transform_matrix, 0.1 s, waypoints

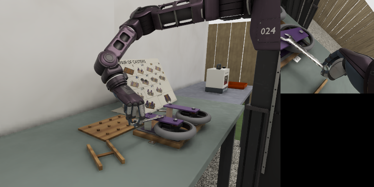R 390 -274 97, -1 3 -100, -24 97 3, 12, tips 13 26 104, 20 50 105, 5 51 105, -8 36 47, -18 36 43. Base. Camera 738 164 307, -63 -75 -21, -76 64 1
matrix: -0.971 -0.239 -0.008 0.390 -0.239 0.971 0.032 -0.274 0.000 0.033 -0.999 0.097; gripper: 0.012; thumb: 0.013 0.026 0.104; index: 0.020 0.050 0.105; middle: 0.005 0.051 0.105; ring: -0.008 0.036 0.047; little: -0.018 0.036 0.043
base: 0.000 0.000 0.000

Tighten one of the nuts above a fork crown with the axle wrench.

matrix: -0.952 -0.306 -0.010 0.382 -0.306 0.952 0.032 -0.257 0.000 0.034 -0.999 0.097; gripper: 0.000; thumb: 0.014 0.042 0.098; index: 0.018 0.042 0.102; middle: 0.004 0.044 0.102; ring: -0.009 0.035 0.047
